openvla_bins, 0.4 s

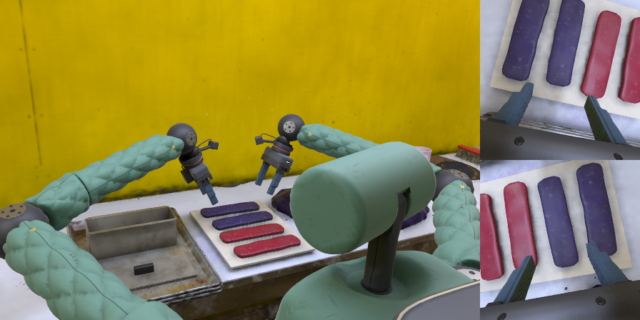R 81 85 1428, -40 91 13, -42 -31 85, 72. L -96 108 1347, 34 82 47, 42 31 -85, 72. Base. Camera 682, 3 -94 -33

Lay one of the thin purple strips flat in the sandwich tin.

126 172 143 128 128 128 167 157 167 158 128 127 128 167 128 128 128
